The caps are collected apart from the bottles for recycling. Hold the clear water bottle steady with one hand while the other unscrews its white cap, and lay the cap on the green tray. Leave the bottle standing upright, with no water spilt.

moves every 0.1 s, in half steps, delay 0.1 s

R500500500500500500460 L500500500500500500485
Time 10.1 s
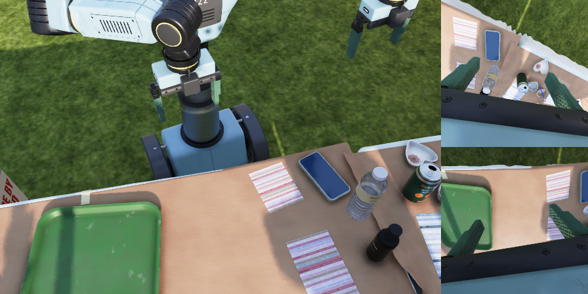C554 R480648383499600500592500539110e413607414 L585642422500600500592500539110e587605495

R500500500500514500460 L498506493497498497500
R500500500500534500460 L496516485493496494500
R500500500500558500466 L494528472488494491500
R500500500500582500500 L491540461481492485500
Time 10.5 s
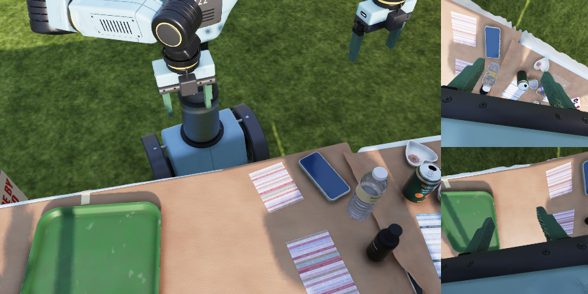C554 R480648383499600500597500522064e413607414 L584645420503600496591499541095e587605495

R500500500500596500500e502482511 L489550454476490482500
R500500500500598500500 L486554447474488481500
R500498500500598500500 L487556445472488479500
R500500500500600500500e503480513 L487558443472488479500
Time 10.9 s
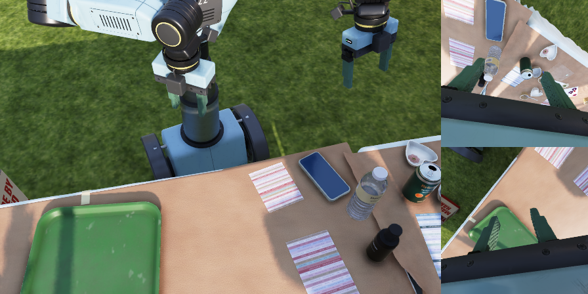C554 R480648383499600500588501453052e413604416 L582655409518596479587494549095e587606494

R500500500500600500500 L488560446472486479500
R500500500500600500500 L490558448472486479500
R500500498498600500500 L490558448472488479500
R500500500498598500500e506478516 L490558448472488479500e482528455
